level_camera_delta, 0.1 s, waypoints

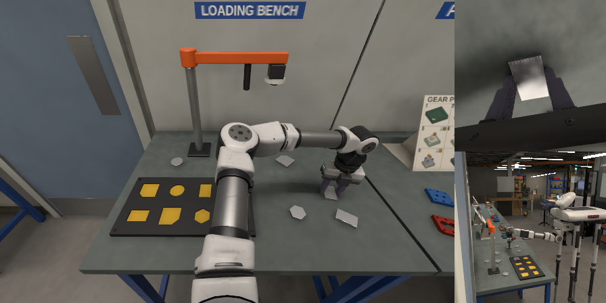R 369 522 422, -2 100 1, 98 2 -22, 39. Base. Head 0 39. Camera 1400, 0 63 78, 100 0 0

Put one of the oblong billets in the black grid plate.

R498477500500500500490 B501500500 E501499
